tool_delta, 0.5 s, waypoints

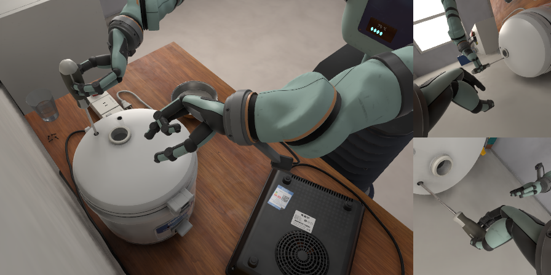R -221 385 402, -85 8 -51, 52 2 -85, 23, tips 12 20 104, 19 56 106, 4 56 105. L -65 351 248, -81 47 -36, 41 0 -91, 15, tips 13 -20 104, 13 -59 105, 5 -37 62. Camera 778, 1 80 59, 100 -1 0

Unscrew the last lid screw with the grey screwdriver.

R502492502458500496485t506517496i500490497m501493497 L500500502500500500499t500500500i500500500m500500500
